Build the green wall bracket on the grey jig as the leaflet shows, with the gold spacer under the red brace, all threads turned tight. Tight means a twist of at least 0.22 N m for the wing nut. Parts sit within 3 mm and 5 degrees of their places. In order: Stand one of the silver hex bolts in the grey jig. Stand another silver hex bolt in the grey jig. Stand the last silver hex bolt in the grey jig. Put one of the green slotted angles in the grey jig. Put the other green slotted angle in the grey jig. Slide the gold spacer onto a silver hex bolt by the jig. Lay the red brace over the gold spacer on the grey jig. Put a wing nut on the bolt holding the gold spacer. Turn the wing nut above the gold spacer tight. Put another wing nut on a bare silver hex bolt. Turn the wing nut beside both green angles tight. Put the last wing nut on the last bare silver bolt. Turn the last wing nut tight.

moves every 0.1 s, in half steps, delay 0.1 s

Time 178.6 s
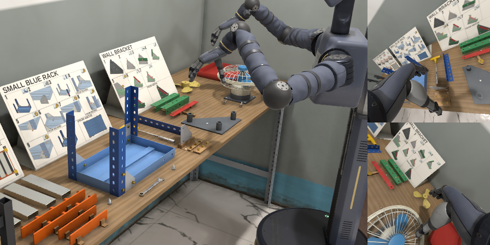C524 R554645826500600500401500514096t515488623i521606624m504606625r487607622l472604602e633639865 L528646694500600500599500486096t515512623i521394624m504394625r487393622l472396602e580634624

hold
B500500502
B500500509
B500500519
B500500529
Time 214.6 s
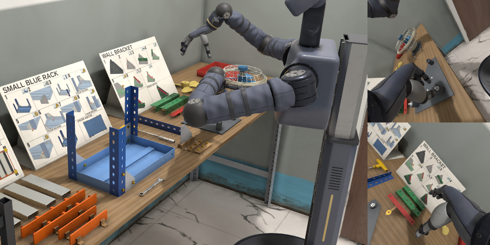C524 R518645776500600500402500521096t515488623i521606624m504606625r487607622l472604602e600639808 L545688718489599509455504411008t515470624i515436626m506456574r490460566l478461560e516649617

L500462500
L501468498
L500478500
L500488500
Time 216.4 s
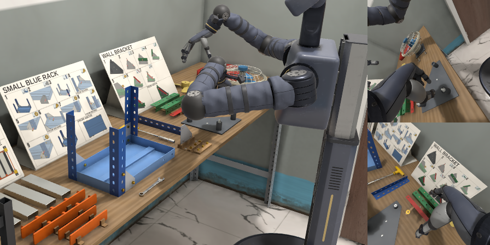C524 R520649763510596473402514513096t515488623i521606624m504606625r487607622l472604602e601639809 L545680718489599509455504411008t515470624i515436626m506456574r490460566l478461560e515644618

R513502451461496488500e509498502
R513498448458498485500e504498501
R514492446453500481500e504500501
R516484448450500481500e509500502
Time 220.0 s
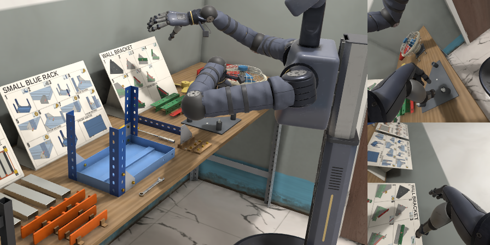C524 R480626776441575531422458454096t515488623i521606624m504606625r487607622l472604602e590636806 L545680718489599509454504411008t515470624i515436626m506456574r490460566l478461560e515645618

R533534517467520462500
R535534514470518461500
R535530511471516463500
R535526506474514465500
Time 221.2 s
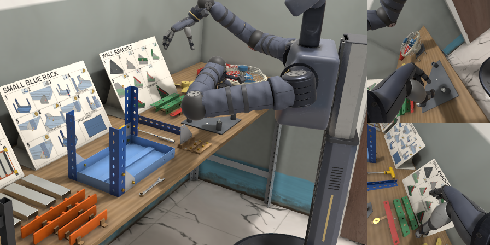C524 R500639779500600500401500486096t515488623i521606624m504606625r487607622l472604602e588633805 L545680718489599509455504411008t515470624i515436626m506456574r490460566l478461560e515645618

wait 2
B500500501
B500500507
B500500515
B500500524
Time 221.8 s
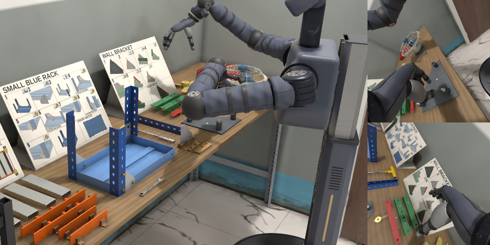C524 R499639777500600500401500485096t515488623i521606624m504606625r487607622l472604602e585633804 L545680717489599509456503410008t515470624i515436626m506456574r490460566l478461560e516645616

B500500532
B500500540
R500498497 B500500547
R498498496 L500500497 B500500553
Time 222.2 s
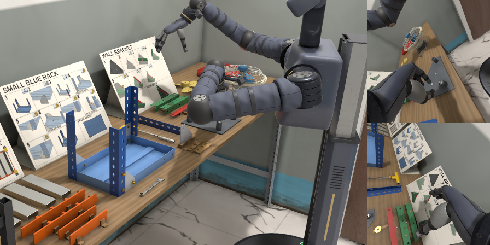C524 R489640764500600500403500475096t515488623i521606624m504606625r487607622l472604602e570633799 L540680709488599508465503406008t515470624i515436626m506456574r490460566l478461560e523645604

B500500559
B500500565
B500500570
B500500574
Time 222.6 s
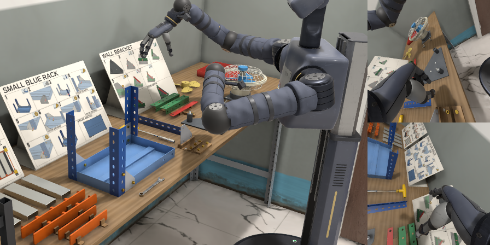C524 R474639737500600500409500458096t515488623i521606624m504606625r487607622l472604602e547633786 L535680693487599506482504402008t515470624i515436626m506456574r490460566l478461560e537645586

B500500578
B500500581
R500500497 B500500583
B500500585
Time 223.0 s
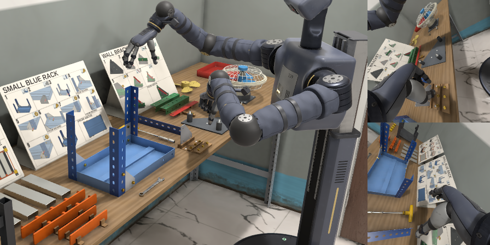C524 R462639701500600500421500438096t515488623i521606624m504606625r487607622l472604602e522633764 L532680671486599503506504400008t515470624i515436626m506456574r490460566l478461560e560645567

B500500585
B500500585
B500500584
B500500582
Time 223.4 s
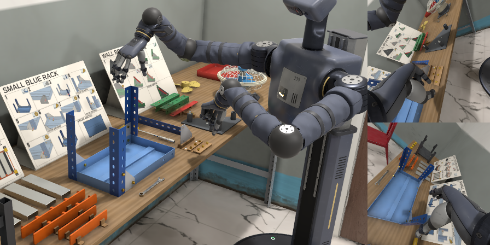C524 R460639659500600500439500421096t515488623i521606624m504606625r487607622l472604602e501633735 L535680648486599499530504405008t515470624i515436626m506456574r490460566l478461560e588645554

B500500579
B500500576
B500500572
B500500567
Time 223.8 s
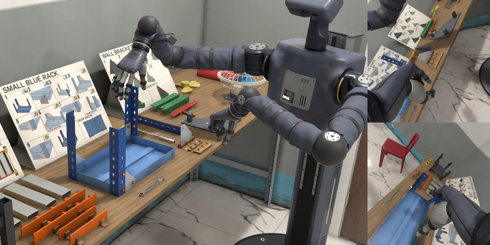C524 R467639621500600500459500409096t515488623i521606624m504606625r487607622l472604602e490633706 L542680628486599496551504414008t515470624i515436626m506456574r490460566l478461560e615645549

R500500503 B500500561
B500500555
B500500548
B500500541
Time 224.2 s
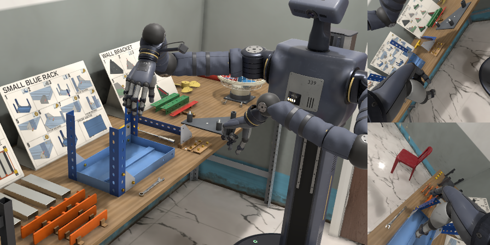C524 R478639594500600500476500403096t515488623i521606624m504606625r487607622l472604602e486633683 L551680614487599494566504425008t515470624i515436626m506456574r490460566l478461560e635645549

R499498502 B500500534
B500500527
R500500503 L499500502 B500500519
R500500503 B500500510
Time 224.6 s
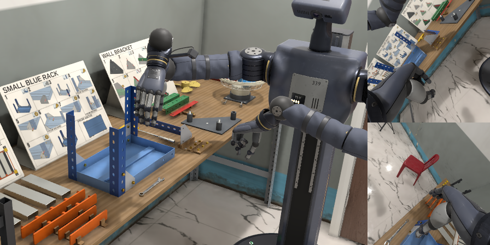C524 R486639581500600500485500401096t515488623i521606624m504606625r487607622l472604602e485633671 L557680607488599492573504431008t515470624i515436626m506456574r490460566l478461560e645645550

R497500503 B498500503
B490500500
B478500499
B465500500
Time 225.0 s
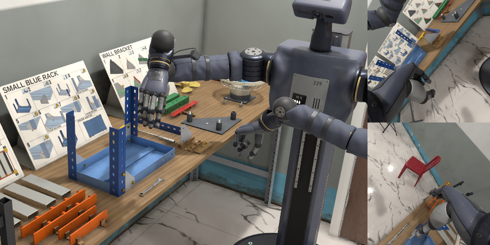C524 R487640580500600500486500401096t515488623i521606624m504606625r487607622l472604602e486633672 L558681607488599492573504432008t515470624i515436626m506456574r490460566l478461560e647645552

B455500500
B446500500
B439500501
B435500501
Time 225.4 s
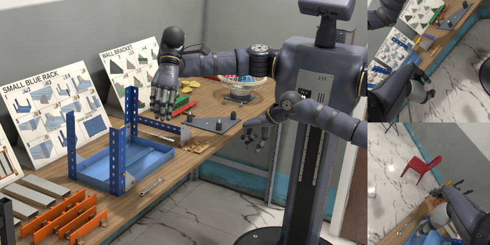C524 R496639596500600500486500401096t515488623i521606624m504606625r487607622l472604602e494633688 L567680624488599492573504432008t515470624i515436626m506456574r490460566l478461560e655645568

L500498503 B434500501
B435500501
L500500500 B439500501
B445500501
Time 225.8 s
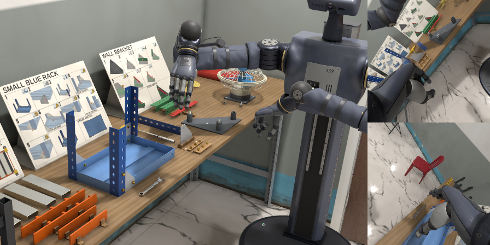C524 R511639624500600500487500401096t515488623i521606624m504606625r487607622l472604602e511633718 L582680652488599492574504432008t515470624i515436626m506456574r490460566l478461560e671645598

B453500501
B462500501
B474500500
B487500500
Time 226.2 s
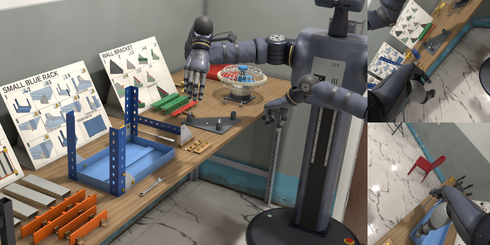C524 R520639641500600500487500401096t515488623i521606624m504606625r487607622l472604602e518633732 L591680668488599492574503433008t515470624i515436626m506456574r490460566l478461560e680645613

B496500497
B500500491
B501500482
B501500473
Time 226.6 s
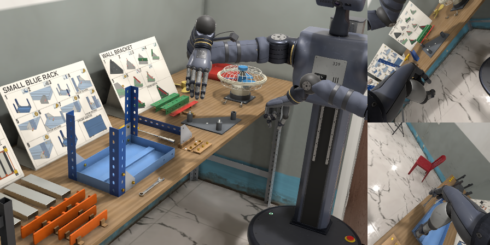C524 R520640643500600500485500401096t515488623i521606624m504606625r487607622l472604602e519633736 L590680670488599492573504431008t515470624i515436626m506456574r490460566l478461560e677645613

R499498507 B500500464
B500500457
R499500502500502500500 L499500502 B500500450
B500500443
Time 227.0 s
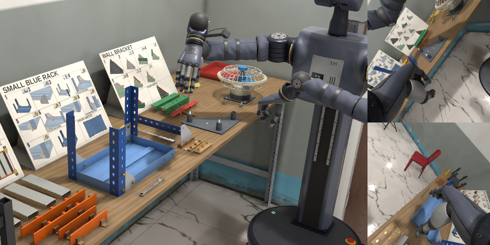C524 R510639660500600500474500403096t515488623i521606624m504606625r487607622l472604602e520633754 L584680678487599494565504424008t515470624i515436626m506456574r490460566l478461560e662645612

R500500503 B500500436
L500500503500502500500 B500500431
B500500426
B500500422
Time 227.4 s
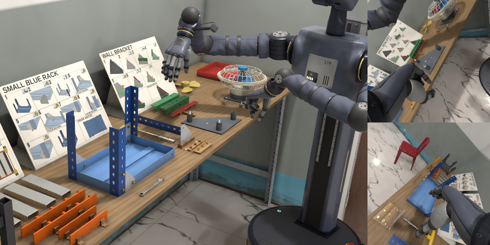C524 R499640690500600500456500410096t515488623i521606624m504606625r487607622l472604602e527633781 L574680694486599496548504412008t515470624i515436626m506456574r490460566l478461560e638645614

B500500419
R502498501 B500500418
B500500416
B500500416
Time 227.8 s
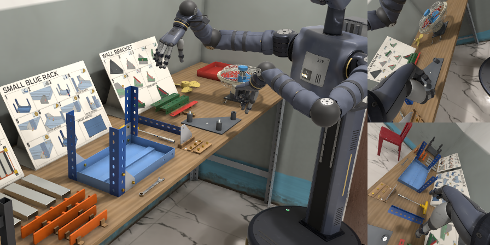C524 R493640724500600500438500422096t515488623i521606624m504606625r487607622l472604602e538633804 L568680712486599500529504404008t515470624i515436626m506456574r490460566l478461560e616645620

B500500416
B500500418
L500498500 B500500421
B500500425
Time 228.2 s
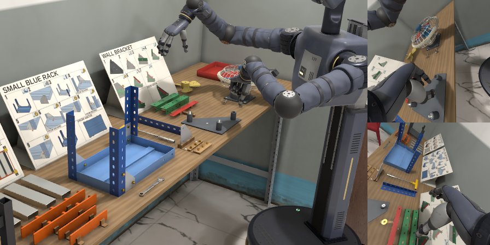C524 R497639770500600500419500442096t515488623i521606624m504606625r487607622l472604602e565633837 L566680738486599503501504400008t515470624i515436626m506456574r490460566l478461560e584645638

B500500430
L501500498 B500500435
R500500497 B500500441
B500500447
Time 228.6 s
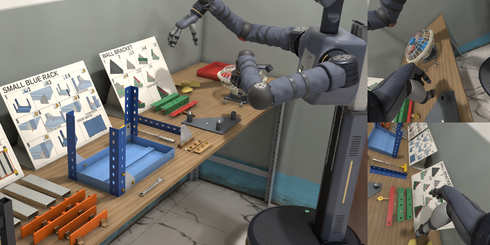C524 R508639802500600500409500459096t515488623i521606624m504606625r487607622l472604602e587633854 L568680757487599506481504402008t515470624i515436626m506456574r490460566l478461560e566645654

B500500454
B500500462
L500500497 B500500471
R500498497 B500500480
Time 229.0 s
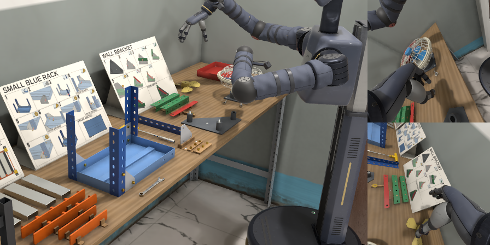C524 R518639821500600500404500472096t515488623i521606624m504606625r487607622l472604602e602633861 L572680768488599508468504405008t515470624i515436626m506456574r490460566l478461560e558645665

R498498496 B500500488
R497500495 L500500497500498500500
hold
R500500500
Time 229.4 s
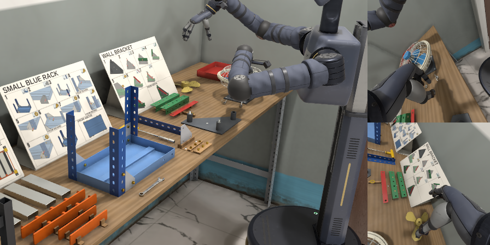C524 R521639825500600500403500474096t515488623i521606624m504606625r487607622l472604602e604633862 L573680771488599508466504406008t515470624i515436626m506456574r490460566l478461560e556645667

hold
hold
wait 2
Ri499500500m500487500r500495501
Ri496500500m500461491r500472499l501485506
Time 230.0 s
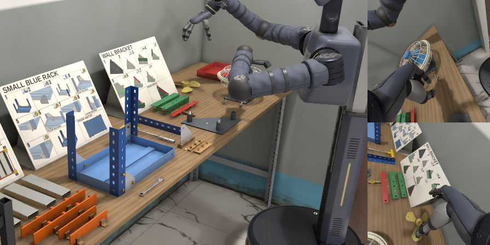C524 R520639825500600500403500474096t515488623i521606624m504604625r487606622l472604602e604633862 L573680770488599508466504406008t515470624i515436626m506456574r490460566l478461560e556645667

Ri495500500m501443468r501440477l505454502
Ri495500500m502453453r502441452l507437478
Rm502476459r504465447l506452454
Rr502492466l504480458
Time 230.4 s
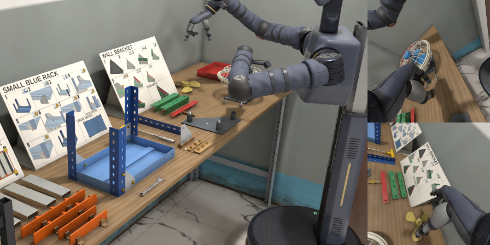C524 R520639825500600500403500474072t515488623i515605624m506544581r490540579l478540584e604633862 L573680770488599508466503406008t515470624i515436626m506456574r490460566l478461560e556645667

Rr500500488l501498479
Rr500500497l500501493
Rl500501497
L500496494500498500500
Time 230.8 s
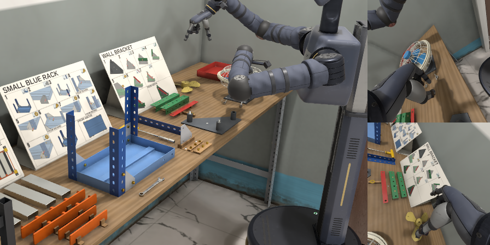C524 R520639825500600500403500474072t515488623i515605624m506543575r490540567l478538562e604633862 L573680770488599508466503406008t515470624i515436626m506456574r490460566l478461560e556645667

Rl501500499 L496486483500496500500
Rl501500499 L490472468498492499500
L484458455500486497500
L480446441498480496500
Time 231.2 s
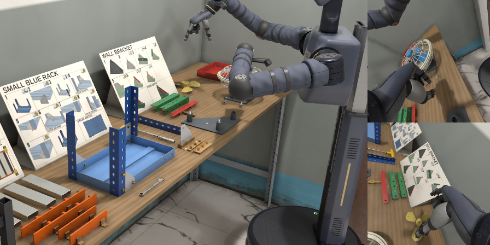C524 R520639825500600500403500474072t515488623i515605624m506543575r490540566l479539560e604633862 L571675764489599507472504404008t515470624i515436626m506456574r490460566l478461560e557642661

L474436428497474495500
L472428419497468495500
L470426414497464495500
L472424413498460493500
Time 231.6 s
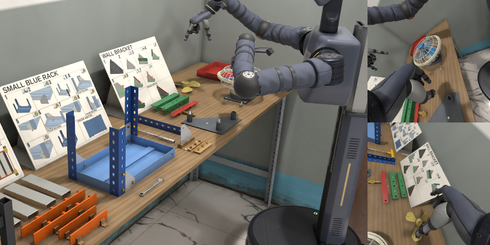C524 R520639825500600500403500474072t515488623i515605624m506543575r490540566l479539560e604633862 L565660748491600503495503400008t515470624i515436626m506456574r490460566l478461560e561633646

L469422413496460492500
Re500498500 L469422413496462492500e540450432
L471424417498464493500e542454436
L474430423500466494500
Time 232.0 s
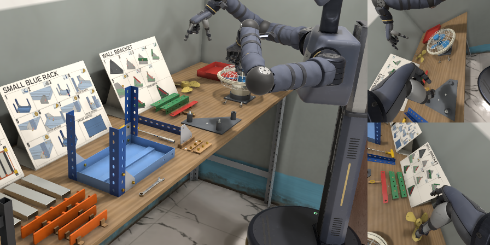C524 R520639825500600500403500474072t515488623i515605624m506543575r490540566l479539560e604633862 L559644729496600500523501403008t515470624i515436626m506456574r490460566l478461560e569624631

L476440432500472494500
L478450442500480494500
L482458453500486497500
L487468463498490499500
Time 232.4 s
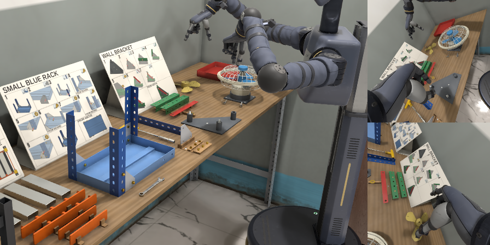C524 R520639825500600500403500474072t515488623i515605624m506543575r490540566l479539560e604633862 L555633716499600500539500408008t515470624i515436626m506456574r490460566l478461560e576619623

L492478475498494499500
L495486485500496500500
L497494495500498500500
hold
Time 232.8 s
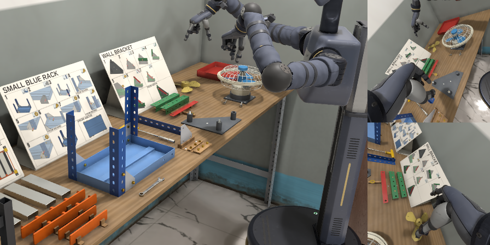C524 R521639825500600500403500474072t515488623i515605624m506543575r490540566l479539560e604633862 L554629712500600500542500409008t515470624i515436626m506456574r490460566l478461560e578618621

hold
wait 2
L501500498
Re506482505
Re517470511
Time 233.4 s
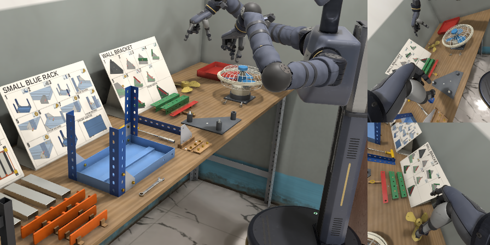C524 R520639825500600500403500474072t515488623i515605624m506543575r490540566l479539560e604632863 L554629712500600500542500409008t515470624i515436626m506456574r490460566l478461560e577618621

Re518464513
Re518464510 Le500500500
Re515466507 Le500500500
Re518466507
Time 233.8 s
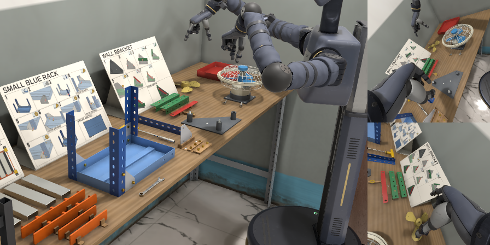C524 R521639825500600500403500474072t515488623i515605624m506543575r490540566l479539560e607626864 L554629712500600500542500409008t515470624i515436626m506456574r490460566l478461560e577619621

Re516466506 L500500500
Re509472502
hold
hold
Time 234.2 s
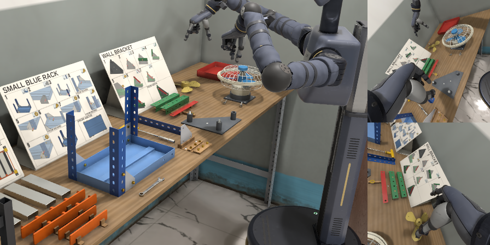C524 R521639825500600500403500474072t515488623i515605624m506543575r490540566l479539560e610619865 L554629713500600500542500409008t515470624i515436626m506456574r490460566l478461560e577618621

hold
R494510510500506500500t500503501i500492502
R486522522499512502500t500511502i500483502
R477534536497520500500t500511501i500484501
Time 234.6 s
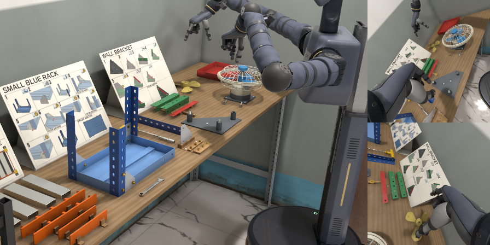C524 R520640825500600500403500476070t515488623i515604624m506543575r490540566l479539560e610619865 L554629712500600500542500409008t515470624i515436626m506456574r490460566l478461560e577618621

R471544546496526499500t500512500i500489500
R466556555494538500500t500510500i500490500
R461562564495548503500t500511500i500488500
R459566567495554503500t500513500i500489500e494514498
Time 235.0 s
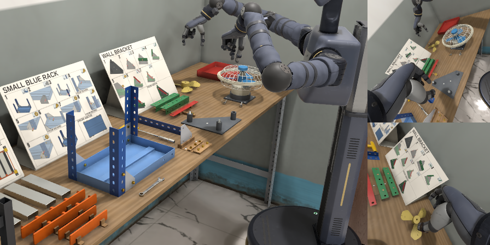C524 R513651836500600497400500500044t515504625i515584626m506543575r490540566l479539560e610623866 L554629712500600500542500409008t515470624i515436626m506456574r490460566l478461560e577618621

R457566569493558502500t500511500i500488500e485508493
R457566569495560503500t500510500i500488500e479514490
R459566567495562506500t500509500i500489500e472518487
R460568566495562506500t500509500
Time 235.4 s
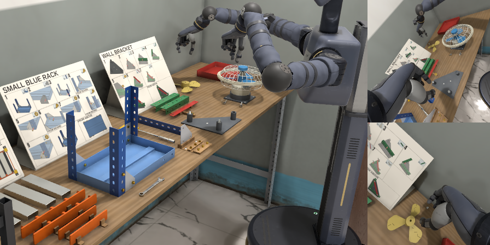C524 R505663849496600493407499537026t515516625i515571626m506543574r490540566l479539560e607625864 L554629712500600500542500409008t515470624i515436626m506456574r490460566l478461560e577618621

R461570567495560506500t500511500
R461570564496558507500t500503499i501494499
R462570560498554506500t501513496i503484495m500500498r500501498l500500498
R467566551499544504500t500502499i500498499m500501500r500501500l501500500
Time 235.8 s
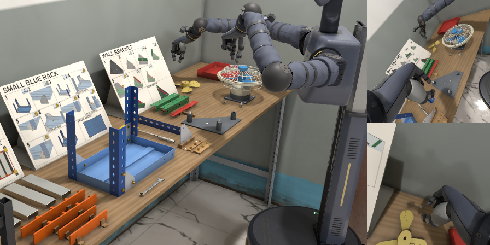C524 R495680865488599492435498576010t515527624i516561625m506543574r490540566l479539560e597632858 L554629713500600500542500409008t515470624i515436626m506456574r490460566l478461560e577618621

R473562540500536506500t501512497i501492497m500500498r500500498l500500499
R481556528500528506500t499496502i498510503m500500501r500500501l500500501
R487548518500520503500t500501500i500501500
R495536509t499495502i499508502r500500501
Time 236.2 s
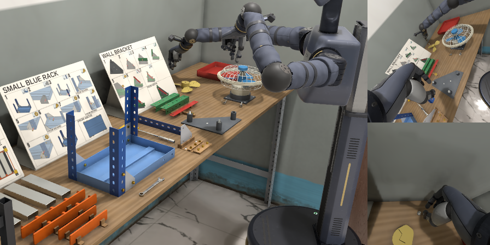C524 R490693873483598495456497590002t516533623i516557624m506543574r490540565l479539559e589637851 L554629712500600500542500409008t515470624i515436626m506456574r490460566l478461560e577618621

R499524502
R500512500i499505501
hold
hold
